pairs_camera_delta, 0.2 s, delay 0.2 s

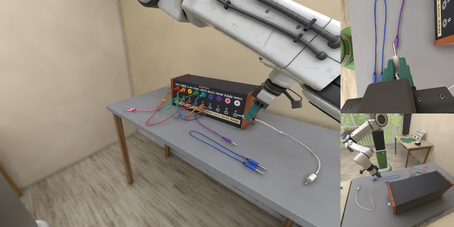R 316 8 621, -29 71 64, 61 -37 70, 12. Base. Camera 1289, -3 -89 -45

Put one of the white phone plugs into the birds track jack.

position x=-69 y=-32 z=+70 rotation rx=+1.1 ry=+30.8 rz=+15.1 grip=-12 | base forward=+0 left=+0 turn_left=+0.0
